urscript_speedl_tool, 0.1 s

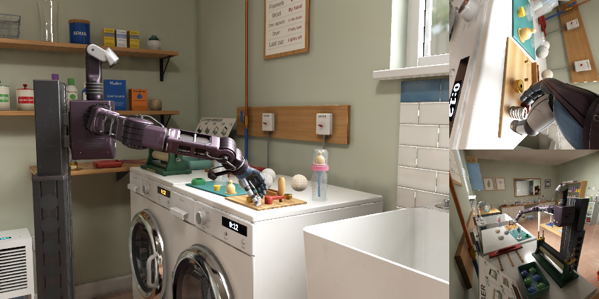R 101 275 1299, 48 86 -13, 25 0 97, 40, tips 13 13 104, 18 65 106, 3 66 105, -10 66 102, -23 68 91. Base. Camera 1157, 0 9 100, 100 0 0

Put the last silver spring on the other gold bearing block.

speedl(in_tool([0.000, 0.000, 0.000, 0.00, 0.00, 0.00]), a=5)
rq_move(172)
set_thumb([-0.001, 0.132, 0.000])
set_index([0.000, -0.130, 0.000])
set_middle([0.000, -0.120, 0.000])
set_ring([0.000, -0.120, 0.000])
set_little([-0.001, -0.132, 0.000])
set_base([0.000, 0.000, 0.00])
